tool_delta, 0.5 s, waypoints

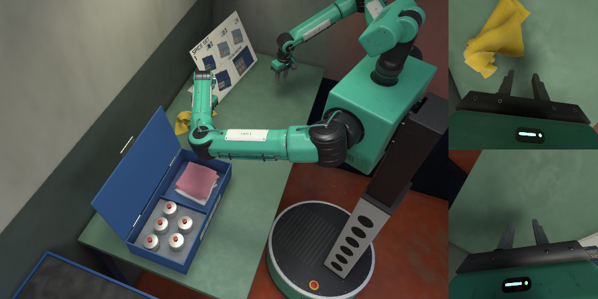R 270 1158 1355, 1 100 -1, -84 0 -55, 38. L -92 1177 1135, 0 100 -1, 90 -1 -44, 38. Base. Camera 2135, -1 78 62, 100 1 0

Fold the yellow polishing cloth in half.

R500500500 L538481543503500476500 B500500500
